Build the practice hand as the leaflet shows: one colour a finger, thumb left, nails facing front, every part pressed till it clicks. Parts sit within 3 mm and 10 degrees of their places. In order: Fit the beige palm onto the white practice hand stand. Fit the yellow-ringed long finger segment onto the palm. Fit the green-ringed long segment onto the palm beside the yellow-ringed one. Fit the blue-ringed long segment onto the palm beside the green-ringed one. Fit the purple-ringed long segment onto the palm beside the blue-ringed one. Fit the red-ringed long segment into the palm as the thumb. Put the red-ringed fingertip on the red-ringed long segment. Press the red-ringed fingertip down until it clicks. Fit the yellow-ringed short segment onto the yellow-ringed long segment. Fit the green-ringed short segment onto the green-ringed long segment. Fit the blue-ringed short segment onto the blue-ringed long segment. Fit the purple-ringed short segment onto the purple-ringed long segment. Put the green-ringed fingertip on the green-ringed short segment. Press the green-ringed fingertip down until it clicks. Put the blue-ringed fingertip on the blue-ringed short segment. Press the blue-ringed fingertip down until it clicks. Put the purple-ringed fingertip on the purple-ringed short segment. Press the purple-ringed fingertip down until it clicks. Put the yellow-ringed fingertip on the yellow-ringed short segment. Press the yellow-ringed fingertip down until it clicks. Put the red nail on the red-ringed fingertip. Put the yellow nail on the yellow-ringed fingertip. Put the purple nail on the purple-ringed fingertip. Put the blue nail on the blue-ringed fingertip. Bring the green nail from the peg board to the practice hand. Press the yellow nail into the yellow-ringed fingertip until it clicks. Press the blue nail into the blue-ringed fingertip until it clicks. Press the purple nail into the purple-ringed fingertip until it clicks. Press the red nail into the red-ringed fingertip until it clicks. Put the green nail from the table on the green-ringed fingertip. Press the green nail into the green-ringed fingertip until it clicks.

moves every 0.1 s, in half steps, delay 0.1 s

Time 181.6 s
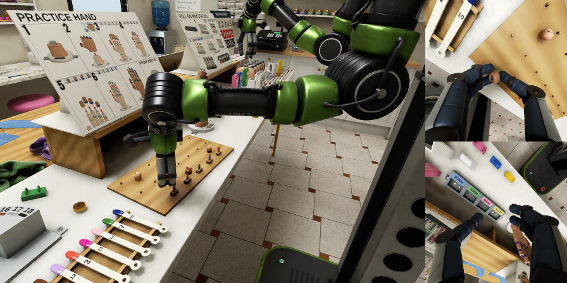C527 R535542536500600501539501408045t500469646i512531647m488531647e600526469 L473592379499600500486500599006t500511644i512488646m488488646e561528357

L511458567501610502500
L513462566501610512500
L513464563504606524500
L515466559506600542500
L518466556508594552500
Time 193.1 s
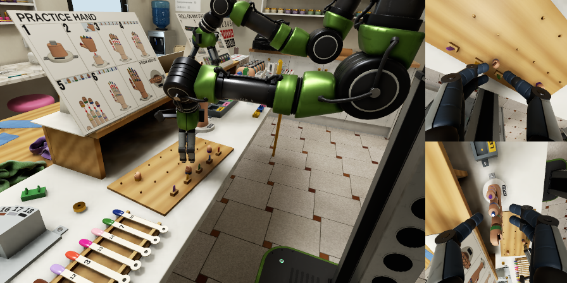C527 R491553489500600500587500451045t500469646i512531647m488531647e587524464 L484593402501600500500500600024t500521645i512480647m488480646e565528358

hold
L502498499
hold
hold
hold
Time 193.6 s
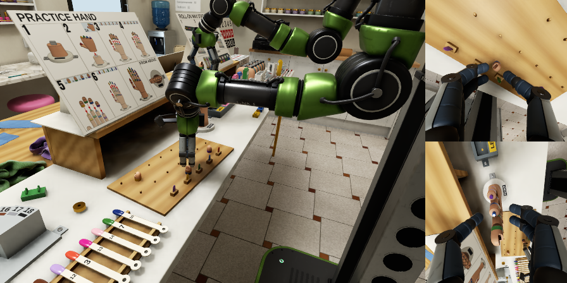C527 R491553489500600500587500451045t500469646i512531647m488531647e587524464 L484595402500600500498500600024t500521645i512480647m488480646e566528358

hold
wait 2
L502498503
hold
hold
L503500501
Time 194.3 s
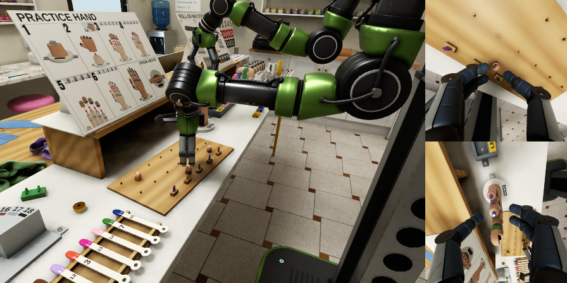C527 R491553489500600500587500451045t500469646i512531647m488531647e587524464 L484595402500600500498500600024t500521645i512480647m488480646e566528358

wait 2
R502514499 L503510501
R501532497 L504524502500498500500
R499548496 L504534502
R499552496 L503538501
R499546496 L503536501
